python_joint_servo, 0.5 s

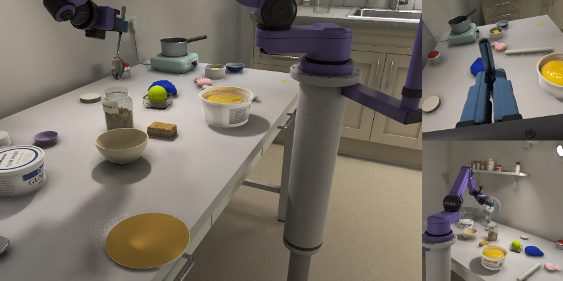R joints 16 -4 49 82 -56 99 -41, 438 -282 305, -64 -70 -32, -74 67 0, 10. Camera 573 744 462, -32 -84 -43, -94 35 0
arm.servo_j([0.276, -0.069, 0.855, 1.436, -0.974, 1.723, -0.720])
arm.gripper.move(0.010)

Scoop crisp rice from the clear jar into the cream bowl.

arm.servo_j([0.338, -0.006, 1.109, 1.136, -1.052, 1.833, -0.770])
arm.gripper.move(0.000)
